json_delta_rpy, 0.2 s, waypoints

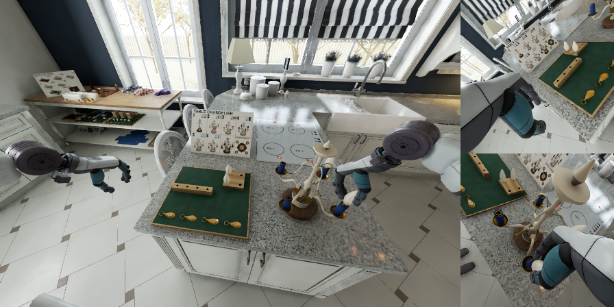R 536 -326 228, -38 -20 -91, 80 43 -43, 26, tips 21 35 153, 30 81 154, 6 83 154. L 428 559 198, 0 0 -100, -97 26 0, 40, tips 22 -28 153, 30 -89 155, 6 -88 155. Base. Head 13 40. Camera 130 19 696, 75 17 -64, 22 -98 0

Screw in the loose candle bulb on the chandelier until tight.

{"right": {"position": {"x": 0.3, "y": -1.2, "z": -0.1}, "rotation": {"roll": -0.2, "pitch": -0.7, "yaw": -28.5}, "grip": 0.10, "thumb": {"thumb_x": 4.0, "thumb_y": 25.0, "thumb_z": -7.0}, "index": {"index_x": -0.5, "index_y": -14.9, "index_z": -3.9}, "middle": {"middle_x": 0.6, "middle_y": -10.0, "middle_z": -3.0}}, "left": {"position": {"x": -0.8, "y": -0.3, "z": 0.0}, "rotation": {"roll": -0.1, "pitch": 0.1, "yaw": 0.1}, "grip": 0.33, "thumb": {"thumb_x": 0.2, "thumb_y": -0.3, "thumb_z": 0.1}, "index": {"index_x": 0.0, "index_y": -0.1, "index_z": 0.0}, "middle": {"middle_x": 0.0, "middle_y": -0.1, "middle_z": 0.0}}, "base": {"forward": 0.1, "left": -0.2, "turn_left": 0.0}, "head": {"pan": -0.1, "tilt": 0.0}}
